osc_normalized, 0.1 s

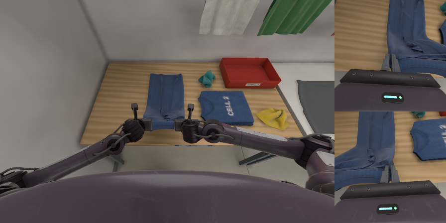R 446 -87 205, 63 1 -78, 0 -100 -1, 6. L 449 126 204, 63 -1 -78, 0 -100 0, 5. Base. Head 0 58. Camera 124 0 820, 53 0 -85, 0 -100 0

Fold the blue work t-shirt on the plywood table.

[-0.015, 0.002, 0.080, 0.003, 0.024, 0.001, 0.87, -0.015, -0.001, 0.084, 0.001, 0.018, -0.001, 1.00, 0.000, 0.000, 0.000, 0.000, 0.000]
